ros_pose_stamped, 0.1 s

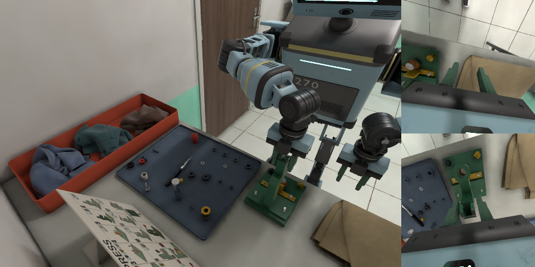R 536 31 192, 0 0 -100, 4 100 0, 38. L 419 211 119, -1 0 -100, 4 100 0, 44. Base. Camera 1033 134 701, -59 -50 -64, -61 79 -5
right_pose: {position: {x: 0.5364, y: 0.0306, z: 0.1919}, orientation: {x: 0.018, y: 1.000, z: 0.000, w: 0.001}}
right_gripper: {position: 0.0380}
left_pose: {position: {x: 0.4195, y: 0.2108, z: 0.1193}, orientation: {x: -0.022, y: -1.000, z: 0.002, w: 0.004}}
left_gripper: {position: 0.0440}
base: {forward: 0.0000, left: 0.0000, turn_left: 0.000}

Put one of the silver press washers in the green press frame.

right_pose: {position: {x: 0.5374, y: 0.0306, z: 0.1929}, orientation: {x: 0.019, y: 1.000, z: 0.000, w: 0.001}}
left_pose: {position: {x: 0.4196, y: 0.2108, z: 0.1193}, orientation: {x: -0.022, y: -1.000, z: 0.002, w: 0.004}}
base: {forward: -0.0001, left: 0.0000, turn_left: 0.000}
